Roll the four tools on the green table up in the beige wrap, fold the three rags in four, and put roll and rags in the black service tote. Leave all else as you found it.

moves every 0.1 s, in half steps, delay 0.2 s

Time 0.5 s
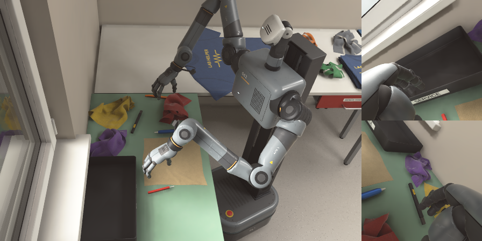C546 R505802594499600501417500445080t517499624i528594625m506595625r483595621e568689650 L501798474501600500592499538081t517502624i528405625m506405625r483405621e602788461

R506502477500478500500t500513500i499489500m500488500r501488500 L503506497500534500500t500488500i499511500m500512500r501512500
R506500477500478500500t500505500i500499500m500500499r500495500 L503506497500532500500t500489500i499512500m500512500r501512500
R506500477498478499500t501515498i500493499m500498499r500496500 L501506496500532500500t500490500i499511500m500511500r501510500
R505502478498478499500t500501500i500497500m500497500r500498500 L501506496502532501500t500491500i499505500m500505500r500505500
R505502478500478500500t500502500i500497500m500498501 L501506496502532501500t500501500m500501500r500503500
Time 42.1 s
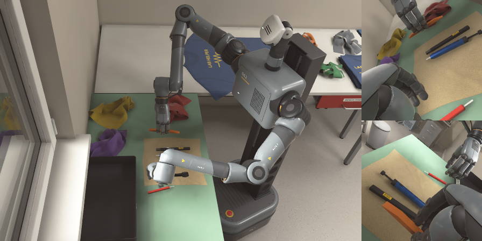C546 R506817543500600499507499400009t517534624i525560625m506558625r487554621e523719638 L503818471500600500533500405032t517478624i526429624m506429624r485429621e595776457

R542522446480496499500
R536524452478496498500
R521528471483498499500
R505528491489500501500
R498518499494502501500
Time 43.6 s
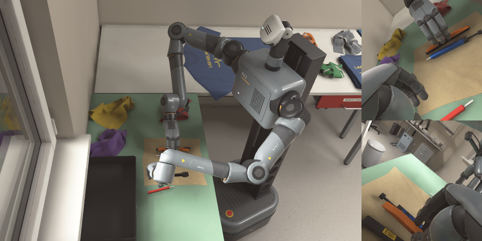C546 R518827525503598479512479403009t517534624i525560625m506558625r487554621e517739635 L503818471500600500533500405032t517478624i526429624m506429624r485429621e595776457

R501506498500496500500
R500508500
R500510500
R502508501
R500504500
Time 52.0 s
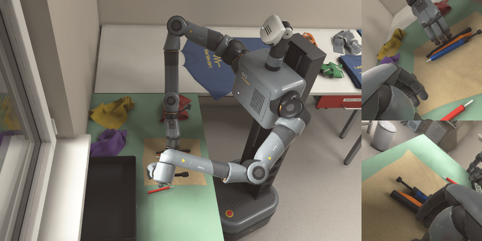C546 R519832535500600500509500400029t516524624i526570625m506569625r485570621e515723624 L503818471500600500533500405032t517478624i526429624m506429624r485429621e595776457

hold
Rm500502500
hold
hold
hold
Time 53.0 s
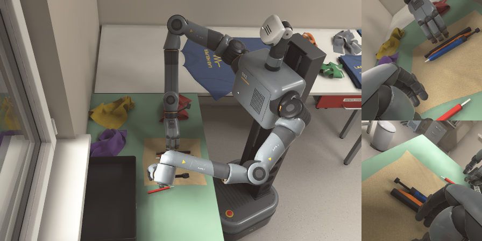C546 R518830536500600500509500400030t516524624i526570625m506571625r485570621e515722624 L504821471500600500533500405028t517474623i526430624m506429624r485430621e596777457

R470484527500500500500 L506516502t500501500i500501500m500501500
R468484526 L504516501
R468484523 L504516501i500499500
R467488522 L504516501
R462494521 L503516500
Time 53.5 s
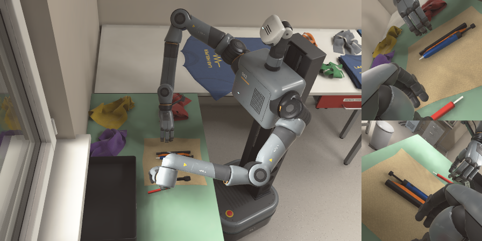C546 R511825542500600500509500400030t516524624i526570625m506570625r485570621e519717630 L506825471500600500533500405025t517473623i525432624m506431624r485431621e598780458

R460496517e503510513 L502516501
R460498514e501516514 L499516502
R468502510 L500512500
R479500506 L500508500
hold
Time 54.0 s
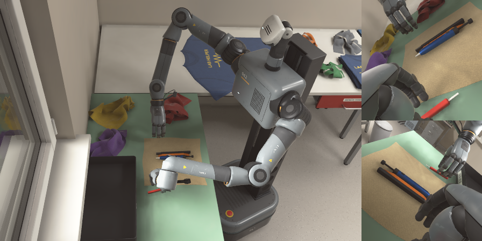C546 R500823548500600500509500400030t516524624i526570625m506570625r485570621e520718633 L506830471500600500533500406028t517475623i526431624m506431624r485431621e598781458

R497500500
hold
R500500500
hold
L502504501
L502506501
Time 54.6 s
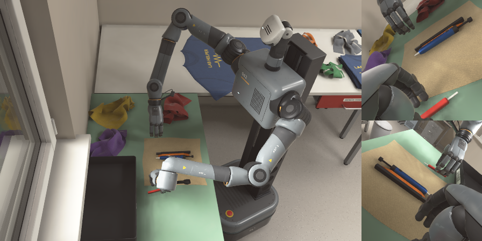C546 R498823548500600500509500400030t516524624i526570625m506570625r485570621e520719633 L506831471500600500533500405028t517475623i526431624m506431624r485431621e598781459

L500508500
L500508500
L500508500
L501506498
L501506498
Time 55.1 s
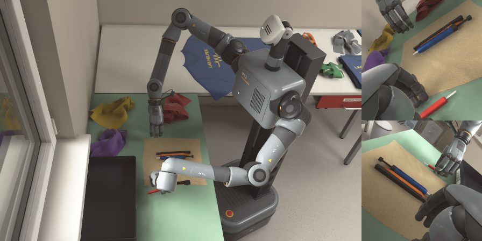C546 R498823548500600500509500400030t516524624i526570625m506570625r485570621e520719633 L506833472500600500533500405028t517475623i526431624m506431624r485431621e598782459

L500508500
L500500500
hold
hold
hold
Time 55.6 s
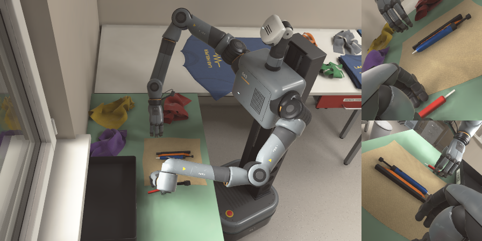C546 R498823548500600500509500400030t516524624i526570625m506570625r485570621e520719633 L507833472500600500533500405028t517475623i526431624m506431624r485431621e598782459

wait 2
Lm500501500r500501500
Lt500496500i500504500m500505500r500505500
hold
Lt500496500i500504500m500505500r500505500
Lt500496500i500504500m500505500r500505500
Li500504500m500505500r500505500
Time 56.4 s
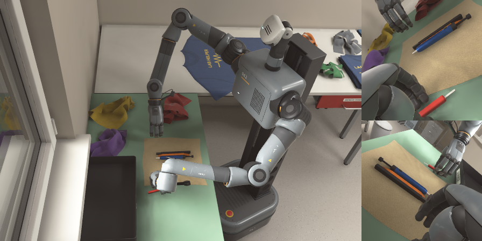C546 R498823548500600500509500400030t516524624i526570625m506570625r485570621e520719633 L507833471500600500533500405022t517473623i525434624m506435624r486434621e598782459

Lt500496500i500504500m500505500r500505500
Lt500496500i500504500m500505500r500505500
Lt500496500i500504500m500505500r500505500
Lt500496500i500505500m500505500r500505500
Lt499500500i500505500m500501500r500505500
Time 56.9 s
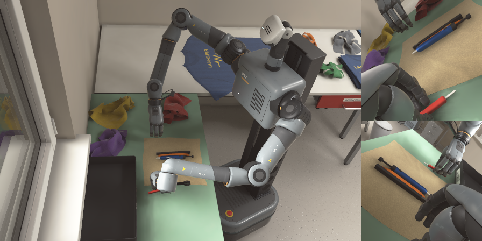C546 R498823548500600500509500400030t516524624i526570625m506570625r485570621e520719633 L507833471500600500533500405011t517468623i525439625m506442625r486442621e598782459

Li500505500
L500500500t500496499i500501499m500502499r500504500
Lt501490498i500502499m500503499
Lt502486496i500503498m500504498r500502499
Li500505498r500502499
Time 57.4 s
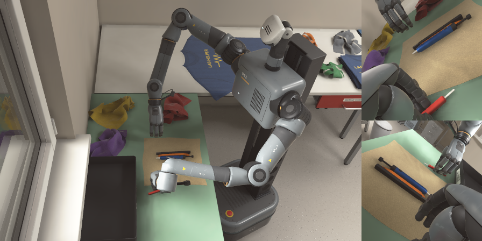C546 R498823548500600500509500400030t516524624i526570625m506570625r485570621e520719633 L506833472500600500533500405007t517468624i524444625m506445625r487448622e598782459

Lt501489497
Li499507498
hold
hold
hold
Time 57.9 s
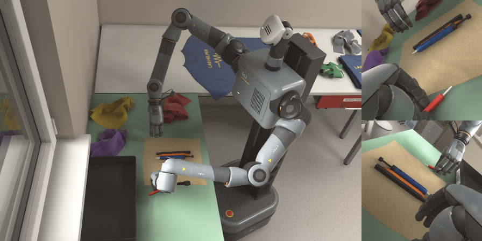C546 R498823548500600500509500400030t516524624i526570625m506570625r485570621e520719633 L506833471500600500533500405006t517466624i524443625m506445624r487449621e598782459

hold
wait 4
L500486503
L502470507498502499500
L507462516498504499500
L512460530498506499500
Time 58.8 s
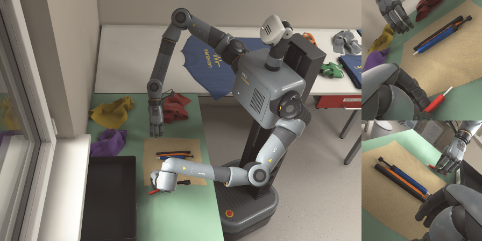C546 R498823548500600500509500400030t516524624i526570625m506570625r485570621e520719633 L506831472500600500533500405006t517466624i524443625m506445624r487449621e598782459

L516468544498508499500
L518478554497510497500
L519484559496512499500
L519484559496512499500
L520484561497510497500
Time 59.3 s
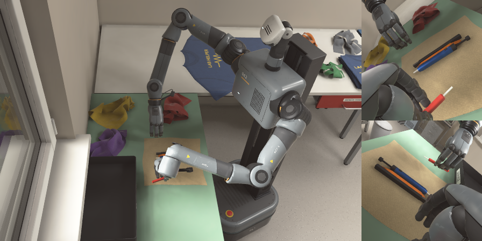C546 R498823548500600500509500400030t516524624i526570625m506570625r485570621e520719633 L510823481501600498527498404006t517466624i524443625m506445624r487449621e600782458

L519486562497510497500
L516494562496510499500
L513502563494510501500
L513506563493508499500
L513506563493508499500
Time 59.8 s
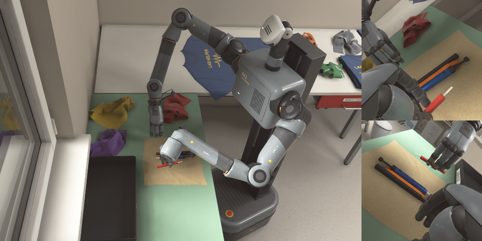C546 R498823548500600500509500400030t516524624i526570625m506570625r485570621e520719633 L515820499501600493516493402006t517466624i524443625m506445624r487449621e600784460

L512506564494508498500
L512508564494508498500
L512514559493508499500
L509520549494508501500
L505522532494506501500
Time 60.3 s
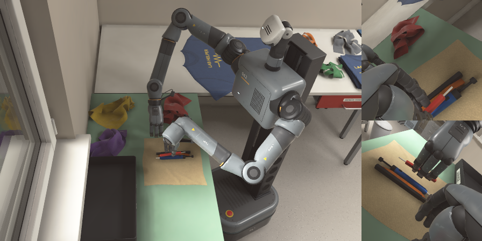C546 R498823548500600500509500400030t516524624i526570625m506570625r485570621e520719633 L518822516502599486508486401006t517466624i524443625m506445624r487449621e596786464

L501522514
L500514503
hold
L500500500
hold
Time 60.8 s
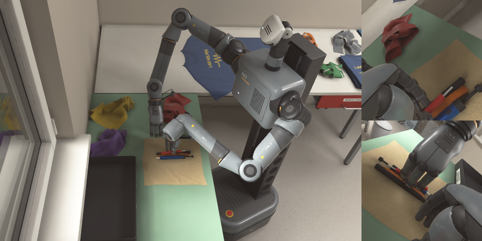C546 R498823548500600500509500400030t516524624i526570625m506570625r485570621e520719633 L519827521501598483505483402006t517466624i524443625m506445624r487449621e595787468

hold
L501502498500504500500
L503502497500508500500
L503504497500510500500
L500504497500508500500
L500502500500506500500
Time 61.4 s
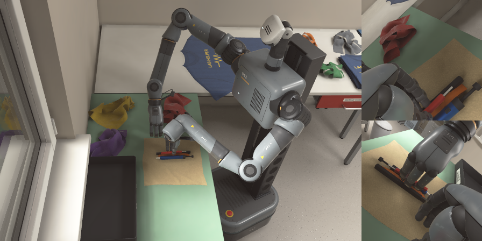C546 R498823548500600500509500400030t516524624i526570625m506570625r485570621e520719633 L519827521500598483501483402006t517466624i524443625m506445624r487449621e594787468

hold
hold
hold
Lt500495499i500503499m500501500r500501500
L501498498t500499500i500501500m500501500r500501500
Lt500501500i500499500m500499500r500499500
